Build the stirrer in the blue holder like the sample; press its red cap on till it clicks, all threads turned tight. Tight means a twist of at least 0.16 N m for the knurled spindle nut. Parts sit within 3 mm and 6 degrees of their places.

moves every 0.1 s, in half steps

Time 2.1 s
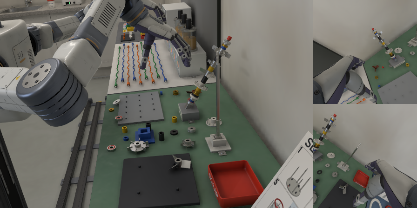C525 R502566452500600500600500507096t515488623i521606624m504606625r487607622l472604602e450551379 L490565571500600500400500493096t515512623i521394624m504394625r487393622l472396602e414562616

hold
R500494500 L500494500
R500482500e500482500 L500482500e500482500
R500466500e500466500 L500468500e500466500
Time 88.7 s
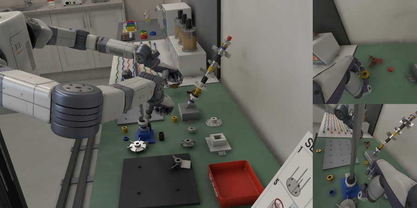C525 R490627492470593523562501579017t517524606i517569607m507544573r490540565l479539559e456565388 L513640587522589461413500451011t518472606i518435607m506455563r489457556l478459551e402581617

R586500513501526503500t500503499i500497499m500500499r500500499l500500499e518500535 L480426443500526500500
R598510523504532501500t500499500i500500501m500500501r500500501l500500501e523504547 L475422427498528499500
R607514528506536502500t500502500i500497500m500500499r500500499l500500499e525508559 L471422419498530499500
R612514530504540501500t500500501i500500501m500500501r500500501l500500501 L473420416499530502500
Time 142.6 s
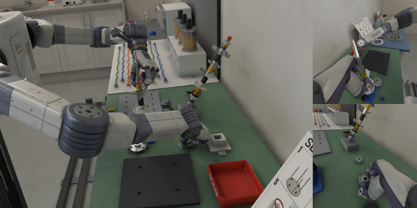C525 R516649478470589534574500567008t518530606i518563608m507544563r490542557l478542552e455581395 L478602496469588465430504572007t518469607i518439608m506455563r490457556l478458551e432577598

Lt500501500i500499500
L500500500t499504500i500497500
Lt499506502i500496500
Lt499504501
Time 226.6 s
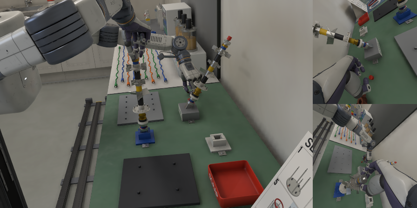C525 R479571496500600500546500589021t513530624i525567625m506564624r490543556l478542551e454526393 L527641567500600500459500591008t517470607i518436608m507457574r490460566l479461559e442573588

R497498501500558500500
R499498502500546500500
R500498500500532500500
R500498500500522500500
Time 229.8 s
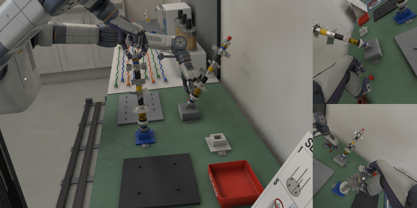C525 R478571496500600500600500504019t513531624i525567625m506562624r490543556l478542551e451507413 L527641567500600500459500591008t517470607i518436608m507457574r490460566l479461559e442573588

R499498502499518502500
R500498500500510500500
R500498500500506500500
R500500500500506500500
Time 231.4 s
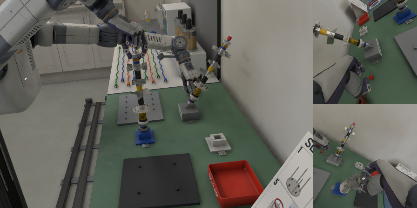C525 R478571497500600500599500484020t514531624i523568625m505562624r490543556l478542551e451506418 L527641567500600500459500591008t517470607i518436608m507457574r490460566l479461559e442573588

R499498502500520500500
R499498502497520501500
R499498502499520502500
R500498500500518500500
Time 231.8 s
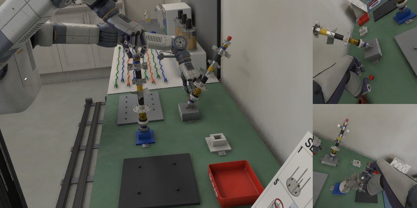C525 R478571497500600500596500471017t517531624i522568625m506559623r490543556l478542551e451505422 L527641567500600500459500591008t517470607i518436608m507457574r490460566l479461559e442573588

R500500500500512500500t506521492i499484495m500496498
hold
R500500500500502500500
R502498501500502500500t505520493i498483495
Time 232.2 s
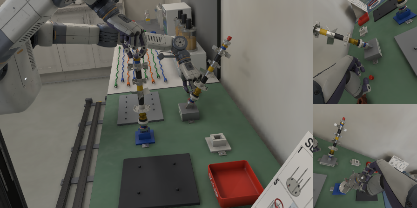C525 R478571497500600500595500468015t517532624i523569625m506556621r490543556l478542551e452505423 L527641567500600500459500591008t517470607i518436608m507457574r490460566l479461559e442573588

Rm500500501
hold
R499500502500502500500e494492504
R500500500500508500500e495492509
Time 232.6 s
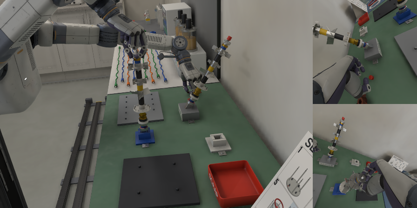C525 R478571497500600500594500467016t516532624i523569625m506556622r490543556l478542551e451504424 L527641567500600500459500591008t517470607i518436608m507457574r490460566l479461559e442573588

R500498500500514500500
R500500500500520500500
R499500502500524500500m500499499
R499498502500526500500
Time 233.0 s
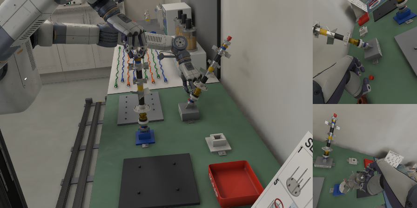C525 R478571497500600500589500454014t516533623i523568625m506556622r490543556l478542551e451504427 L527641567500600500459500591008t517470607i518436608m507457574r490460566l479461559e442573588

R499498502500526500500t504519494i498481495m500497499
R499500502500526500500
R500500500500526500500
R500500500499526502500t506512496i499485495m500502501
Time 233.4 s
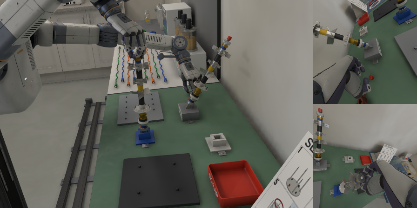C525 R478571497500600500579500439011t514534624i523567626m505553621r490543556l478542551e451504431 L527641567500600500459500591008t517470607i518436608m507457574r490460566l479461559e442573588

R500500500499526502500t506510497i499487496m500504501
R501500503500526500500t506512496i499487496m500502501
R501500503500522500500t505515495i498487496
R501500503500518500500t505517494i498486496m500497499
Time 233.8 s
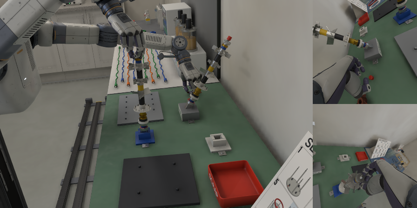C525 R478571497500600500568500427011t515534623i523565625m506556622r490543556l478542551e451504435 L527641567500600500459500591008t517470607i518436608m507457574r490460566l479461559e442573588

R503500503500512500500t505519493i498485495
Rm500497499
Rt506519493i498484495m500498499
Rt507518494
Ri498483495m500499500
Rt506514496i499487496
Rt502504499i500496499
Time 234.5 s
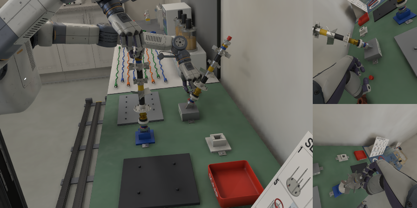C525 R478571497500600499565500424008t513536624i523565625m505552621r490543556l478542551e451504437 L527641567500600500459500591008t517470607i518436608m507457574r490460566l479461559e442573588

Rt500499500i500501500m500502500
Rt500497500i499503500m500504500
Rt501495500i499505500m500506501
Rt502489500i500508499m500512502r500498504l500498504
R500500500t503488500i501506500m501512503l500499503
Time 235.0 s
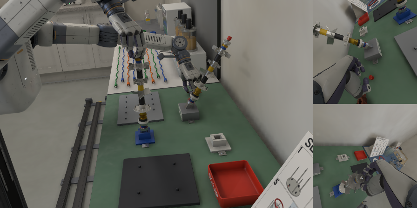C525 R478571497500600500565500424020t513530624i523571625m506559622r490543556l478541552e451504437 L527641567500600500459500591008t517470607i518436608m507457574r490460566l479461559e442573588

Rt503490500i501500500m501510503r500498507l501498506
R500500500500496500500t501497500m501506502r500500504
R500500500500480500500t500501501m500503501r500500504l500500503e497492484
R500500500500458500500r500500502l500500502
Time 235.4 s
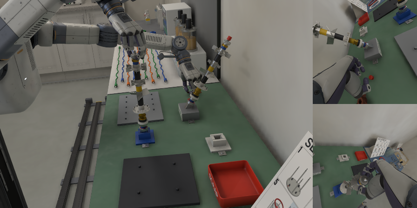C525 R478571497500600500569500428033t515522624i524571625m507570625r490541563l479539557e451504436 L527641567500600500459500591008t517470607i518436608m507457574r490460566l479461559e442573588

R499500497500432500500r500500502l500500502
R499500497502410501500
R501500496502398501500r500499501e502514402
R501498498502398501500r500499501
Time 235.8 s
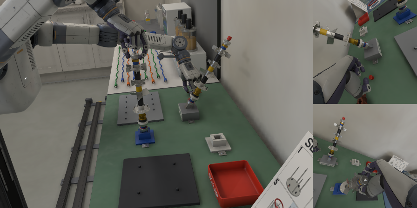C525 R478571497499600500597500476032t515523625i524571625m506570625r490541565l478539559e452505421 L527641567500600500459500591008t517470607i518436608m507457574r490460566l479461559e442573588

R501498498500398500500
R500500500501398498500e505548401
R501500498501396498500
R501500498502396501500
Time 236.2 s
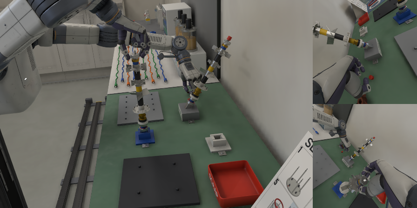C525 R478571497500600499589500545032t515523625i524571625m506570625r490540566l478539559e452513402 L527641567500600500459500591008t517470607i518436608m507457574r490460566l479461559e442573588

R503500499502398501500e506566437
R504500501502402501500
R504500501500402500500e523584480
R502500501500402500500t500504500i500497500m500497500
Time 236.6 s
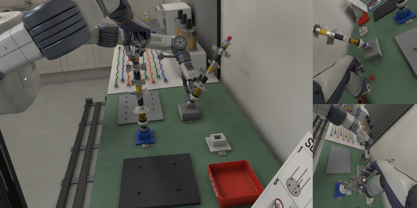C525 R478571497500600500541500591032t515523625i524571625m506570625r490540566l478539559e455527393 L527641567500600500459500591008t517470607i518436608m507457574r490460566l479461559e442573588

R503502499500414500500t500506500i500495500m500496500
R502500501502432501500m500496500
R500500500500458500500t500499500i500498500m500496500
Ri500501500m500495500
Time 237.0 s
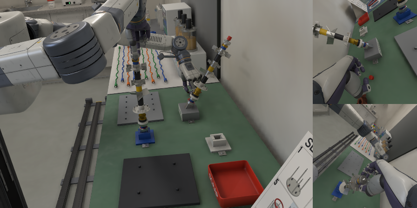C525 R479571497500600500495500600026t515526625i524567626m506566625r490540566l478539559e459538396 L527641567500600500459500591008t517470607i518436608m507457574r490460566l479461559e442573588

Rt500509498i500496499m500498499
R500500500500500500500t501520495i499492498m500496498r500500497l500500498
Rl501500497
R500500500500508500500t501518495i499491498m500493497r500500497
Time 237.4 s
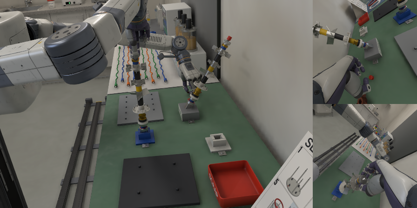C525 R479571497500600500493500600023t515529624i524567625m506565625r490540564l479539558e459539396 L527641567500600500459500591008t517470607i518436608m507457574r490460566l479461559e442573588

R500502500500530500500r500500497l501501498
R498502499500548500500r500500497l501501498
R498502499500558500500t503518494i498490497l500500498
R498502499500558500500t505520494i498490497m499491497r500500497l500500498
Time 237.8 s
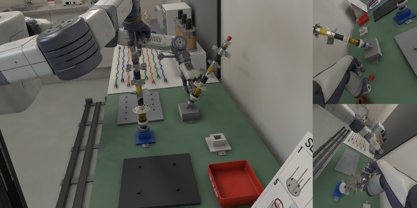C525 R479571496500600500520500598022t511529624i525566625m507565625r490540560l479540555e457534394 L527641567500600500459500591008t517470607i518436608m507457574r490460566l479461559e442573588

R500500500500560500500t508522493i497489497m499490496l500500498
R499500502500554500500t509523492i497488496r500501497l500501498e487456502
R499500502500540500500t510523492l500501498
R497500501500528500500t511522492i498487496
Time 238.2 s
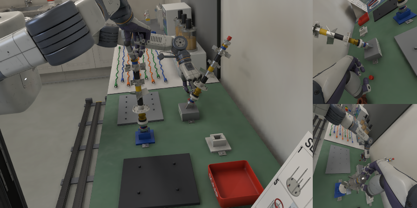C525 R479571496500600500552500585017t511532623i524567625m506560623r490541557l479541552e454527393 L527641567500600500459500591008t517470607i518436608m507457574r490460566l479461559e442573588

R500500500500522500500t509518494m500498499r499501499l500501499
R500500500500520500500t510520493i497484495m500497499l500501499
R500500500500520500500
R499500502500520500500t507517494m500497499r500502499
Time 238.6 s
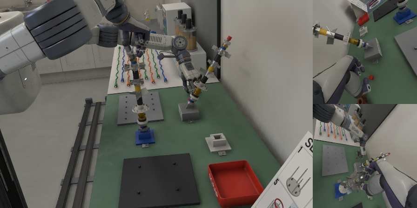C525 R479571496500600500564500577014t514534623i524568625m506557622r490542556l478542551e454525394 L527641567500600500459500591008t517470607i518436608m507457574r490460566l479461559e442573588

R499500502500520500500
R497500501500518500500t505516495i499485496m500498500
R497500503498518499500m500498500
R497500503498518499500t505516495i499485496m500498500
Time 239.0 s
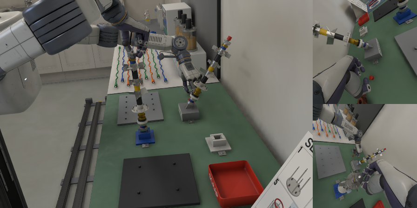C525 R479571496500600500574500568001t516541621i523560624m506555621r490543556l478542551e454522396 L527641566500600500459500591008t517470607i518436608m507457574r490460566l479461559e442573588

R494498506500518500500t502514494i499490497m500497499e498480514
R492498504499524502500m500496499e496476518
R492498504499538502500t502510496i499493498
R492500504500550500500
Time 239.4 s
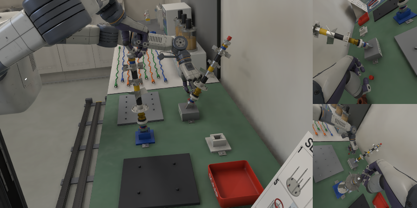C525 R479571496500600500585500553000t515548619i523557624m506554622r490543556l478542551e453518399 L527642567500600500459500591008t517470607i518436608m507457574r490460566l479461559e442573588

R494500504500558500500i499492498m500495499
R494500504500558500500t503509496i499492497
R494500506498558499500t503509496m500494498e500466559
R494500506498558499500t503510496i499492497m500494497e499466563
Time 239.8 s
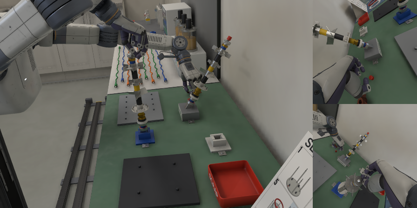C525 R479571496500600500599500516000t514549619i523555623m506554623r490543556l478542551e454513408 L527641566500600500459500591008t517470607i518436608m507457574r490460566l479461559e442573588

R496500507499558502500t501492505i501500502m501499502r500497510l501497509e498472565
R496502507499558502500
R495502509499560502500t501494504i500498501
R495504509497552501500i499496500m500498500r500500503
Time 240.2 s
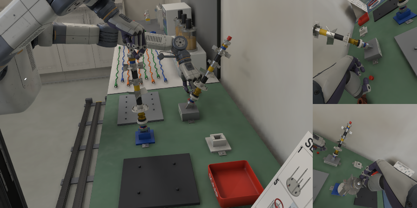C525 R479571495500600501597500476000t514547622i524555626m507555625r490540565l479539559e453508419 L527641566500600500459500591008t517470607i518436608m507457574r490460566l479461559e442573588

R497504510497530501500t502502500i498494498m499495498r500500499l500500499
Rt503511495i497490496m499490495r500500497l500500497
R498506508500500500500t504517491i497488494m499487493l501500497
Rt504516492r500500497l501501497
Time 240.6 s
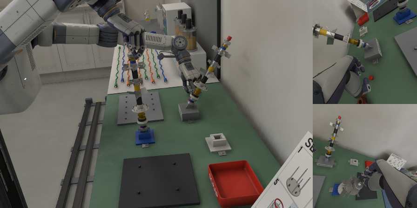C525 R479571496500600500593500463000t514549621i523552625m507554625r490540563l479539557e453507423 L527641566500600500459500591008t517470607i518436608m507457574r490460566l479461559e442573588

R498504508t503507496i499493497m499492496r500500497l501501497
R501500503500500500500t502498500i500498500m498496499
Rt502494501i500500501m498498499r500500497l500500498
Rm499499500r500501498l500500498
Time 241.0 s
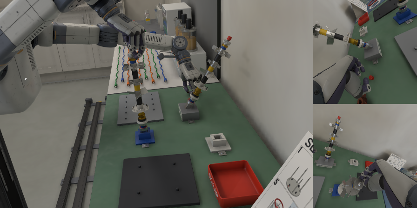C525 R479571495501600500593499462000t514548621i524552625m505554626r490540560l479540554e453507423 L527641567500600500459500591008t517470607i518436608m507457574r490460566l479461559e442573588

Rl500501499
Ri500499499r500501500l500501500
R499500502500500500500t503500500i499497499m500496499r500501501l500500501
Rt504509496i498493497m499492496
Rt505515492i497490495m499490494r499501499l500500499
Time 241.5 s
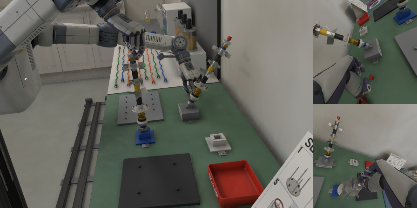C525 R479571495501600500593499462000t514547621i524552625m505553626r490541560l479540554e453507423 L527641567500600500459500591008t517470607i518436608m507457574r490460566l479461559e442573588

Rr499501498l500501498
R500500500500500500500t504514493i498492496r500501497
Rt504512494r500501498l500501498
Ri499493497m501493497r500501498
